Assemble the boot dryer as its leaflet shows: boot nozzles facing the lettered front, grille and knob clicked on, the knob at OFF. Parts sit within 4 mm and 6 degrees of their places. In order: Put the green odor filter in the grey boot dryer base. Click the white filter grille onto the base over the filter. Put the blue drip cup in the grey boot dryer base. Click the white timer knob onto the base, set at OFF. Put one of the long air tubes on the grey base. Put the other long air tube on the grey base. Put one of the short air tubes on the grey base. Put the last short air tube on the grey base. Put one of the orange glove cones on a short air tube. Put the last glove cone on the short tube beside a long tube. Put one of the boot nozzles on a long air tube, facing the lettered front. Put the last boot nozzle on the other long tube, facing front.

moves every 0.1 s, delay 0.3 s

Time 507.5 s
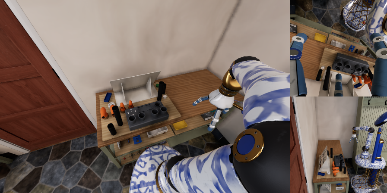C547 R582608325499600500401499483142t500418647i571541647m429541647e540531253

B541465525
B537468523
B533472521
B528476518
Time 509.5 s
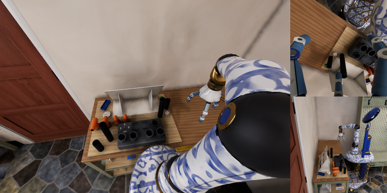C547 R576612339499600499401499483130t500427647i563536647m437536647e542531266

R487515551t500505500i492495500m508495500
R489514551t500506500i497498500m503498500
R491514552501500501500t500507500i497498500m503498500
R492515552t500505500i489494499m511494499
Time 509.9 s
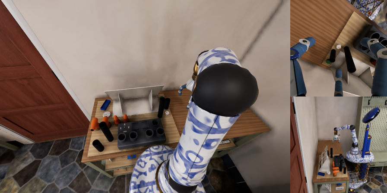C547 R569619361499600498401499483108t500436647i553530647m448530647e539533287

R493516552502501501500t500498500i499500500m501500500
R493517552502501502500t500501500i501501500m499501500
R493519551
R493522549501501501500
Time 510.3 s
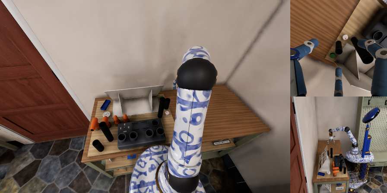C547 R565626384498600498401498483092t500443647i545526647m455526647e537541308

R490525547
R487531542501501501500
R484537536501501502500
R482542525e495534521
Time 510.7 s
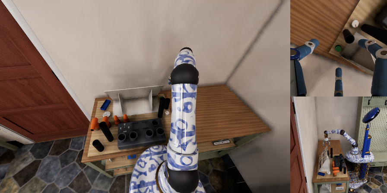C547 R560636408496600498401496484097t500443647i549528647m451528647e540561332

R481546515502500502500e491525514
R483549508
R488549503
R492541501
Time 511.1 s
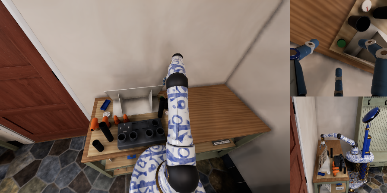C547 R552655419494600498401493485097t500443647i549528647m451528647e538577342

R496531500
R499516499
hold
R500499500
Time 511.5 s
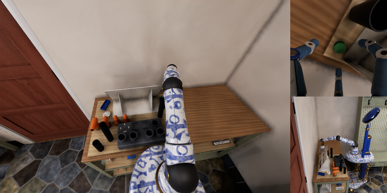C547 R548673420493600499401493485097t500443647i549528647m451528647e537584345

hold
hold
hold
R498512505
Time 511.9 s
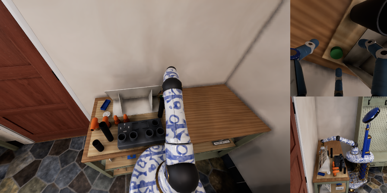C547 R548674420493600499401493485097t500443647i549528647m451528647e537584345

R497523509
R498525506499501500500
R499520502
R500511500
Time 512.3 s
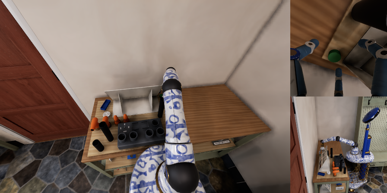C547 R548679422493600499401493485097t500443647i549528647m451528647e537590347

hold
hold
R500500500
hold
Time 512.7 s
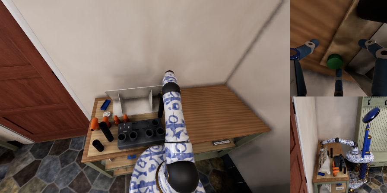C547 R547685423493600498401493486098t500443647i549528647m451529647e537594348

R500496500501499500500
R500486500502498501500
R499478503504496502500
R497480510507492503500
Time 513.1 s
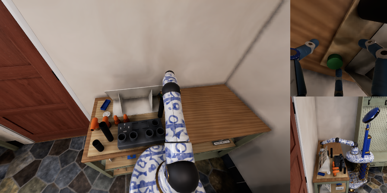C547 R547685423493600499401493486097t500443647i549528647m451529647e537594348

R495485515509490503500
R494490515508491503500
R495493511506493503500
R498497505503496501500
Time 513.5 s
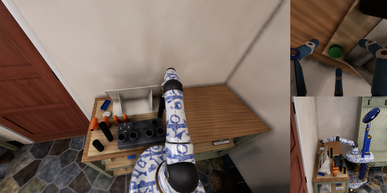C547 R546677426490599506403491476097t500443647i549528647m451529647e538588347

R500498502501499500500
hold
hold
R501514499t500504500i497498500m503498500
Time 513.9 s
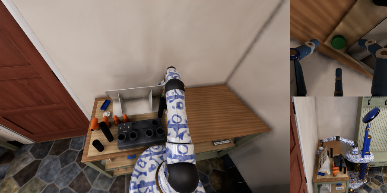C547 R544675430486598512406491467097t500443647i549528647m451529647e540587346

R501526499t500509500i492495500m508495500
R501519500t500511500i490494500m510494500
Rt500509500i490494500m510494500
Rt500509500i490494500m510494500
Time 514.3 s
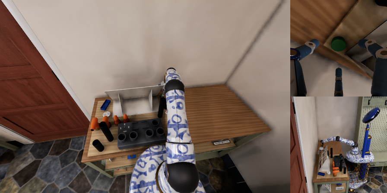C547 R545679430486598512406491468094t500445647i548528647m452528647e540588347

Rt500508500i494497500m506496500
Rt500510498i488493497m511493497
Rt500502500i498499500m502499500
Rt500503499i497498499m503498499
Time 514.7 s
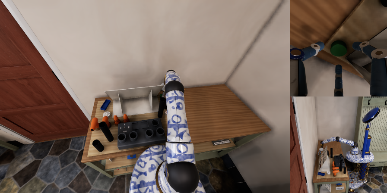C547 R545682430486598512406491468066t500459647i535520647m465520647e541590347

R500502500t500515496i484491495m517491495
R500509500t500502500i500500501m501500500
R500515500t500507499i491495498m509495498
R500511500t500493503i509505503m491505503
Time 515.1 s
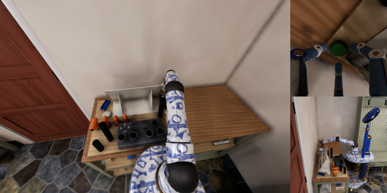C547 R545682430486598512406491468056t500463646i530518646m469518646e540590347

R500504500t500495501m494503502
Rt500495501i508504502m493504502
hold
Rt500503500i500500501m502499500
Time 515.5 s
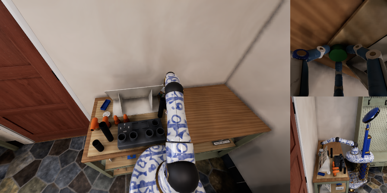C547 R545686430486598512406491468048t500467646i526515646m472516646e541593348

Rt500509500i494496501m508495500
Rt500512500i491495501m510494500
Rt500512500i490494500m510494500
R500501501t500503499i497498499m503499499
Rt500505497i491494496m508495496
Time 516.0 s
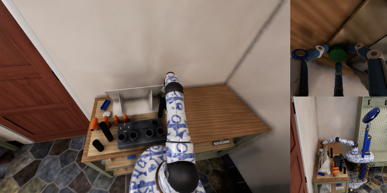C547 R545686430486598512406491468048t500468647i527516646m472516647e541593348

Rt500511494i483490491m516490491
Rt500515493i479487489m520488489
hold
Ri480488490m519489491
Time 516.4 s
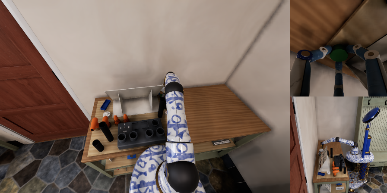C547 R545686430486598512406491468038t500474646i524514647m477514647e541593348

hold
hold
R500485499500502500500e495490498
R501469498500504500500
R504459492500506500500
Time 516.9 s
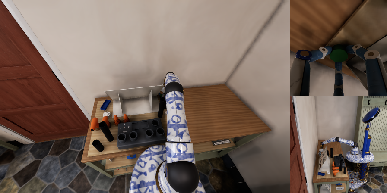C547 R545686430486598512406491468036t500474646i523513646m478513646e541593348

R507455486500509500500
R509456478500511500500
R511460471499511500500
R513465465499511500500
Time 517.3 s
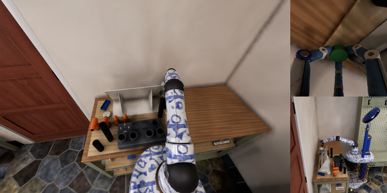C547 R546675428487598513404491473036t500474646i523513646m478513646e539584345

R514471460499511500500e495460469
R512476456499510500500e494463467
R510480454499510500500e496466466
R508485452499511500500e496469464
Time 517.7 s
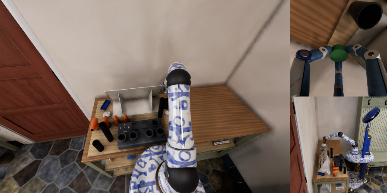C547 R550657416489598516401491490036t500474646i523513646m478513646e538564334

R505490450499511500500
R501494449498511500500
R498497449498511500500
R492502450499511500500
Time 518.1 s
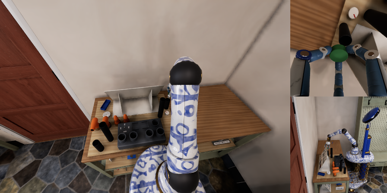C547 R555648397492598518401491506036t500474646i523513646m478513646e535548318

R487506450499511500500
R479511454499510500500
R473514461499509500500
R465518470498506501500
